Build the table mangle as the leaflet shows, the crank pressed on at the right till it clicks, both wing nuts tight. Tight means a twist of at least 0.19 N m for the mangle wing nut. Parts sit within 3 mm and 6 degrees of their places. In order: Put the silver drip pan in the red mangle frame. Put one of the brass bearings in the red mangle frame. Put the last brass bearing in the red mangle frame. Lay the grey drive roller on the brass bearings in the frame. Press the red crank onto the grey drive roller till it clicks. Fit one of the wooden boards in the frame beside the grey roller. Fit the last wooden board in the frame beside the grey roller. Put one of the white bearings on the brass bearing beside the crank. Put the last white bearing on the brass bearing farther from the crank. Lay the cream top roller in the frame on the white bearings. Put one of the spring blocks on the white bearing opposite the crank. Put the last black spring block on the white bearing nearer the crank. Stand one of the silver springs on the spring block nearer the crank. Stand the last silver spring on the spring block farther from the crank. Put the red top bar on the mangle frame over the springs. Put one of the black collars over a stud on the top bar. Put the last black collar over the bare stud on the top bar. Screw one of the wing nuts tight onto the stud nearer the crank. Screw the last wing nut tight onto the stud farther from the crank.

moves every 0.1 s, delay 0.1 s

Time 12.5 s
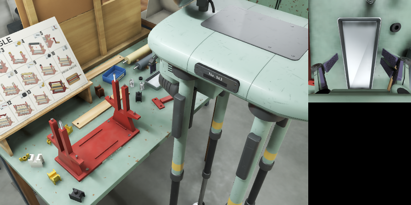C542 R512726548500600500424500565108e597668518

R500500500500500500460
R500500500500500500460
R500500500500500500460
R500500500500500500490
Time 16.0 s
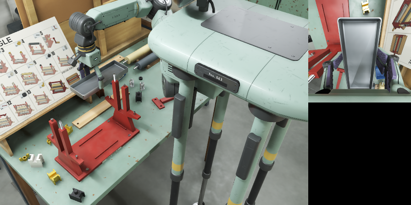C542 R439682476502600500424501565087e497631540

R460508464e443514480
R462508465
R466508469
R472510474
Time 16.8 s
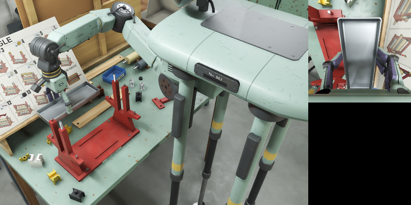C542 R416692453501600500424501565087e469637526

hold
R500500501
hold
hold
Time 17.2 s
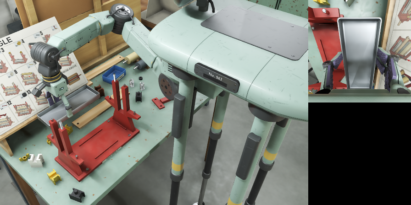C542 R416694453501600500424501565087e469638526

hold
R505502498
R510505494499499500500
R515509490
R519512486
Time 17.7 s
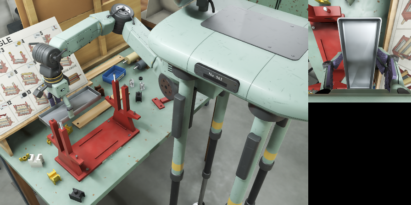C542 R419696452501600500423501564087e469639527

R523517482
R526521478
R528523476
R528524475
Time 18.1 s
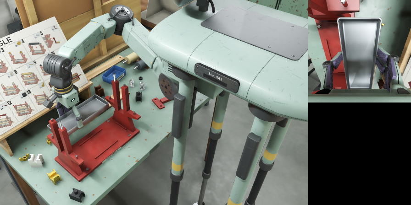C542 R429704444501600500423501564087e467640525

R529524475
R528523477
R522520481
R516517486
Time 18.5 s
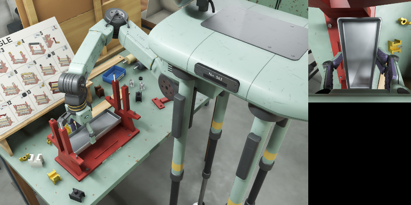C542 R441714434501600500423501564087e462641521

R509512493
R504508498
R500504500
hold
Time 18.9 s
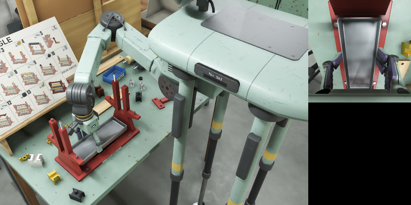C542 R444719431501600499423501564087e460643519

hold
hold
R500499500499500500500
R499499499498500501500
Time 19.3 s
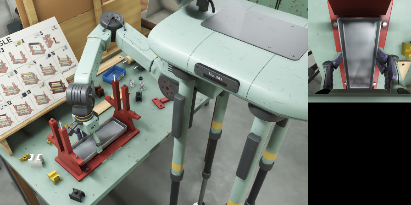C542 R444719431501600499423502564087e461643520

R499500499498500502500
R499501499498500502500
R500502500
R501503501499500500500
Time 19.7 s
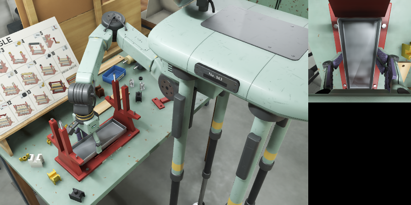C542 R444720431499600496423502564087e462644521

R501503502
R501502502
R501502501501500499500
R501503501
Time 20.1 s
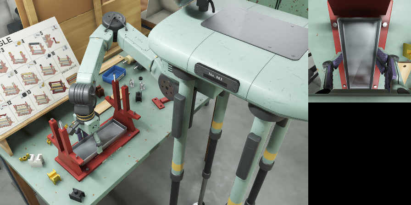C542 R444721432500600496423502564087e462644521

R500504500501500499500
R499504499501500499500
R499503498
R499502498500500500500
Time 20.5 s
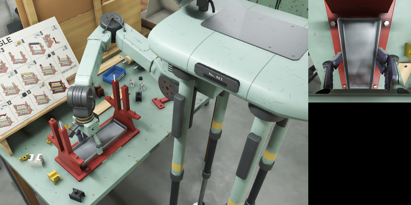C542 R444722432501600499423501564087e460644520

hold
hold
R500501500499500499500
hold
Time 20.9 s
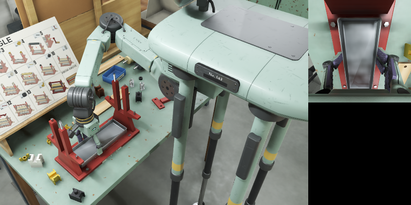C542 R444722431501600499423501564087e460644519

R500502500499500499512
hold
hold
hold
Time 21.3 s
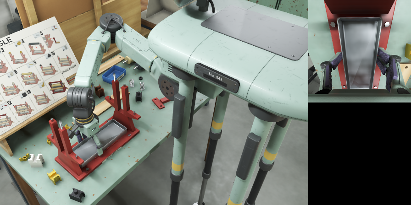C542 R444723431501600499423502564099e460645519

hold
hold
R500491500
R500482502
R501478508e510493508
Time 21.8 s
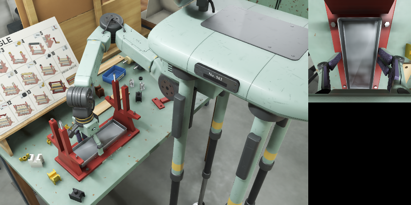C542 R444720431502600498423502564099e461643520

R504480515500499500460e516495514
R506481527500498500460e526496522
R507483536501497500460
R501487538501496500460
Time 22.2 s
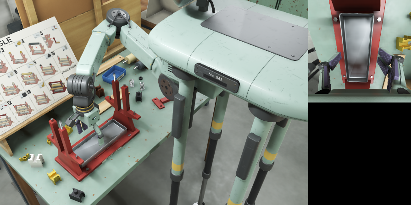C542 R445712440501600498422502563092e471641529

R492492534501495500460
R478498525500494500500
R466504516501494500500
R455509509501493500500
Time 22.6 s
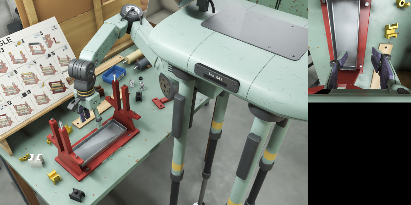C542 R440709452501600498418502557057e477644534

R451512504501493501500
R453512502501494501500
R460510501501495501500
R471506501501496502500
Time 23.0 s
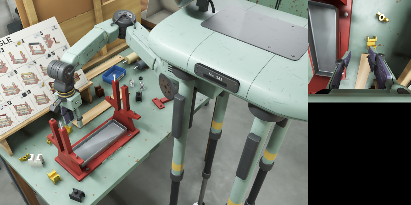C542 R420714454501600500413501549048e468648529

R482504501500497502500
R492502500500499501500
hold
hold
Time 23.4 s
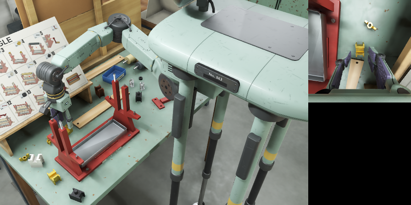C542 R413715454500600500411500546048e466649527

hold
hold
R500506500500499500500
R500512500
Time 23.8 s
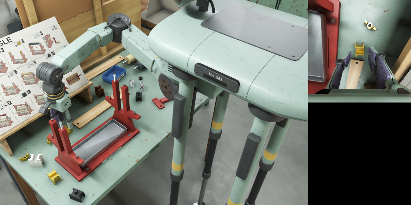C542 R413716454500600500411500546048e466649528

R500519500500499500500
R499522500500499500500
R500519500
R500511500
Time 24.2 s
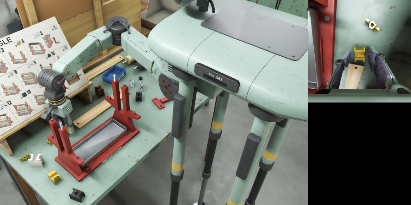C542 R413724454500600500410500544048e465653528

R500504500
hold
hold
R500500500500500500476
hold
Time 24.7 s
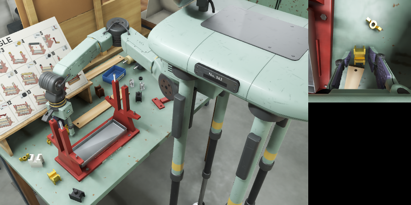C542 R413725454500600500410500544048e465654528

hold
hold
hold
hold
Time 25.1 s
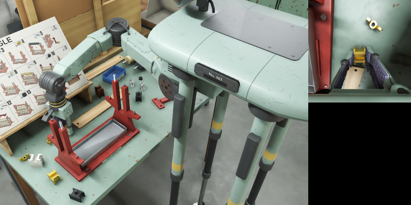C542 R413725454500600500410500544028e465654528

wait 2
R500491500
R501481501500499500500
R503474502500496500500
R506470505500493500500
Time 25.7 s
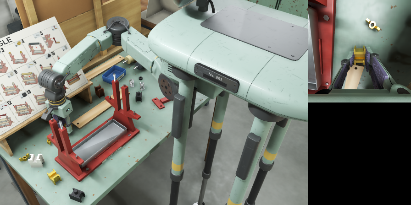C542 R413720455500600500410500543028e466650528

R509467509500489500500
R512465511500486500500
R515462513500483500500
R516460514500481500500e518491510
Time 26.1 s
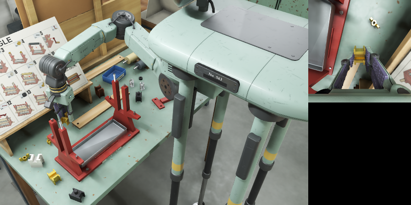C542 R418706458499600500404499527028e473644532

R516459514500481499500
R516459514500480499500
R515459514500480499500
R512460513500481500500
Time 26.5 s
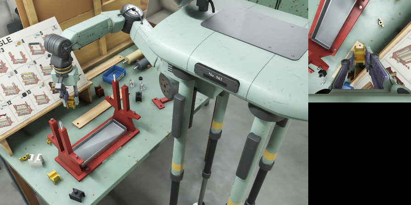C542 R425689465499600499400499498028e481641536

R505462511500481500500
R498465508501481499500
R489467504501480499500
R482470502500480500500e489486487
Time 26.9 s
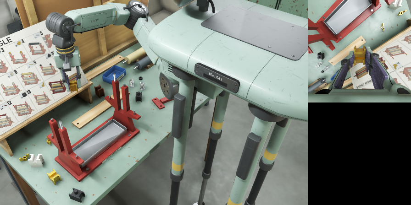C542 R426673469500600499405500470028e481638535

R478471501500480500500e491479485
R478472501500481500500e488483484
R478471500500481500500
R479473501500481501500
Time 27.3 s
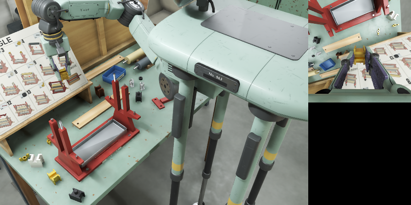C542 R417660469501600499417500444028e476631528

R481474501500482501500
R484478500501485501500
R488484500501490501500
R493491500500494500500
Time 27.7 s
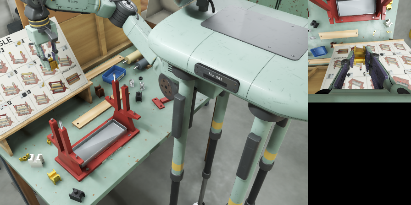C542 R409650469500600499433500425028e470629522

R497496500500497500500
hold
R500499500
hold
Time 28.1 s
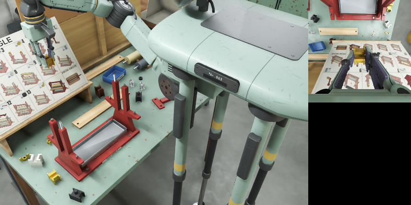C542 R408649469500600499436500423028e470628521

B499499500
B494496500
B485489500
B475481500
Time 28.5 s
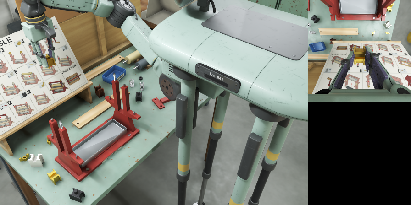C542 R411649469501600499436500423028e473628521

B465475500
B457469500
B452465500
B448462500
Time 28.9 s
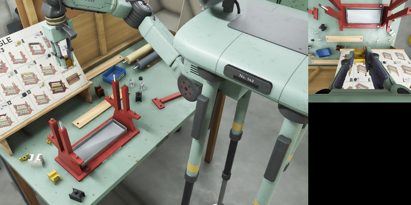C542 R432649468501600500436500423028e494628519

B449462500
B450463500
B454466500
B460471500
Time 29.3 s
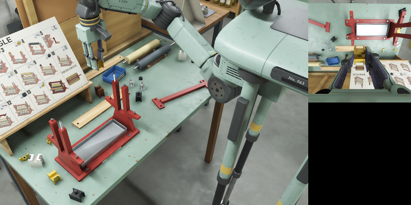C542 R459648466500600499436500423028e521628518

B468477500
B478484500
B487491500
hold
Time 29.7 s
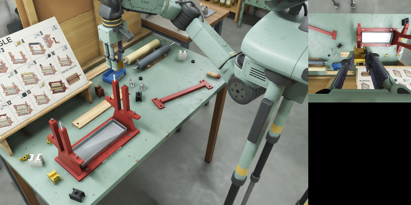C542 R472648465500600499436500423028e534628517

hold
hold
hold
hold
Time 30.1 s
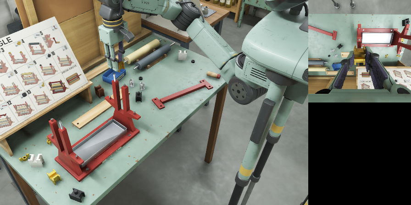C542 R472649465500600499436500423028e533628517

hold
hold
R501507500
R501514500
R500518501
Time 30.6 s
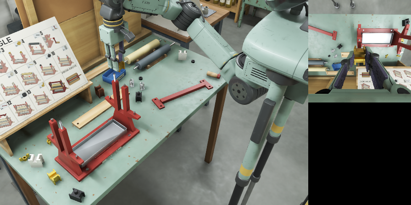C542 R472651465500600500436500423028e534630518

R500516501
R501511500
hold
hold
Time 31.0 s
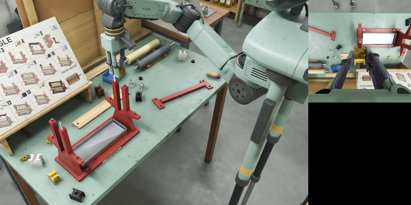C542 R472656465500600500436500423028e534632520

hold
hold
R500502500e501498500
R500507500e504495501
R500513500e507495503
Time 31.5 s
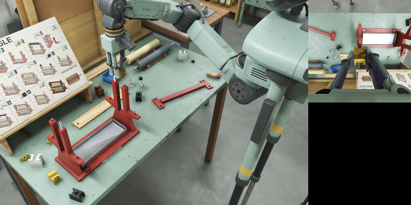C542 R472658465500600500436500423028e535632520

R500518500e506500505
R500519500
R500517500
R500514500
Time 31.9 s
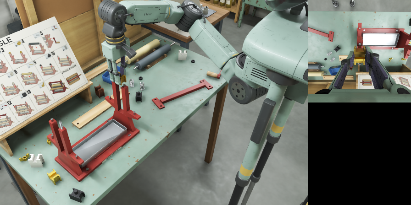C542 R472666465500600500436500423028e536633522

R500512500
R500517500
R500524500
R500526500501500501500
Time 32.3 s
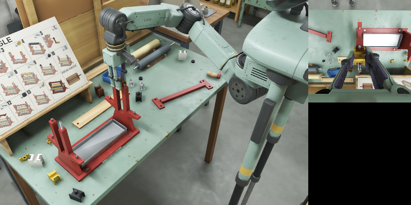C542 R472673465500600500436500423028e536637524

R501523500503500504500
R501515499506500508500
R502506499509500511500
R502502499511500513500
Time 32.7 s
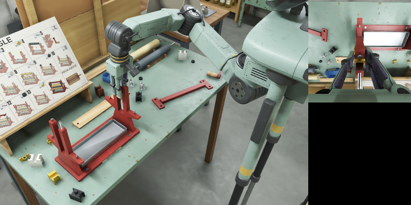C542 R472680465490599508436499423027e538637526

R502502499512500513500e504492499
R501501499513500514500
R501501499512500514500
R501501499512500514500
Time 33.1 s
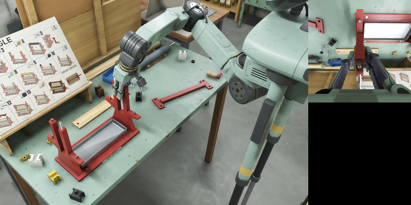C542 R473681464470592525436500423028e540632525

R501501499512500514500
R501502500512500514500e498490492
R501503500511500513500e494498494
R501509500509500511500
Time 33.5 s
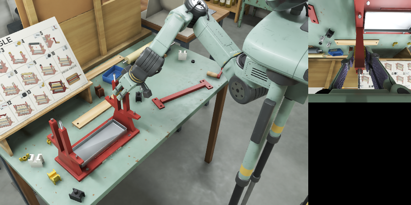C542 R473682464452578539436500423028e540628522

R500517500507500508500
R500524500504500504500e490507496
R500531500e489513498
R500534500e489515499
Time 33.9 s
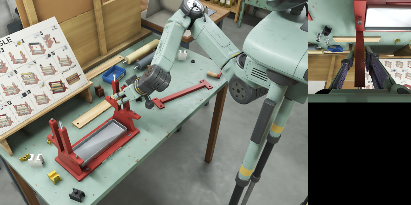C542 R474691464446571545436500423028e536631520

R500531500e491513499
R500525500e493511499
R500518500e495510500
R500510500
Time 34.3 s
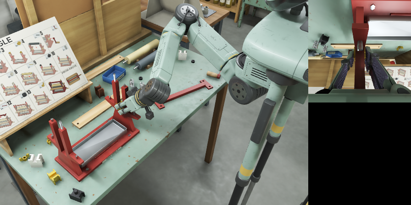C542 R474702464446571544436500423028e532636520

R500505500
hold
hold
R500502500500500500510
hold
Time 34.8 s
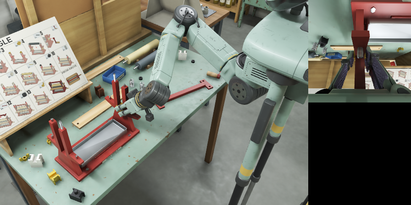C542 R474703464446571544436500423028e532637520

hold
hold
hold
hold
R502496498
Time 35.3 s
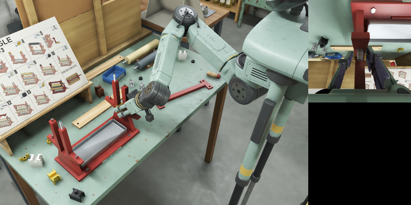C542 R474704464446571544436500423038e532637520

R506492495
R512484490
R517478486
R521471481
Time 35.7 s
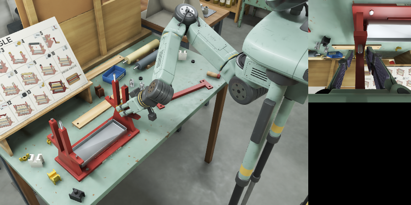C542 R478698460446571544437500423038e532633518

R522469480
R518467478500501499500
R509468478500501499510
R494470476500501499500e488489478
